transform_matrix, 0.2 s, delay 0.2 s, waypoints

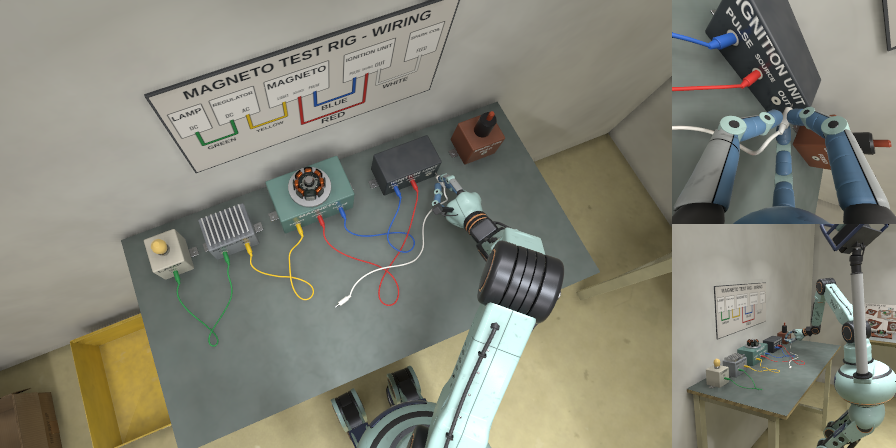R 518 -329 901, 89 0 -46, 23 -87 44, 7, tips 0 -10 145, 11 6 146, -11 6 146. Base. Camera 180 115 2003, 29 -13 -95, -38 -93 1
matrix: 0.401 0.229 0.887 0.518 0.493 -0.870 0.002 -0.329 0.772 0.437 -0.462 0.901; gripper: 0.007; thumb: 0.000 -0.010 0.145; index: 0.011 0.006 0.146; middle: -0.011 0.006 0.146
base: 0.000 0.000 0.000

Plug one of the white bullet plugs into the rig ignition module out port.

matrix: 0.273 0.156 0.949 0.521 0.495 -0.869 0.000 -0.324 0.825 0.470 -0.314 0.863; gripper: 0.000; thumb: 0.000 0.004 0.137; index: -0.008 -0.004 0.134; middle: 0.010 -0.006 0.132
